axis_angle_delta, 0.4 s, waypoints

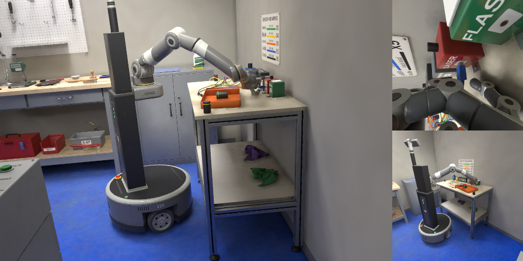R 650 -434 916, 78 48 -40, -30 -26 -92, 24, tips 0 -13 166, 30 -53 61, 0 34 178, -30 -54 60. Base. Camera -406 -2128 1274, 33 89 -30, 93 -37 -8

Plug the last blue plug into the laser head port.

position: -0.3 0.2 -0.1; rotation: -0.95 0.05 -0.30 2.0; gripper: 2.4; thumb: 0.0 0.0 0.0; index: 0.0 0.1 0.0; middle: 0.0 0.0 0.0; ring: 0.0 0.1 -0.1
base: 0.0 0.0 0.0
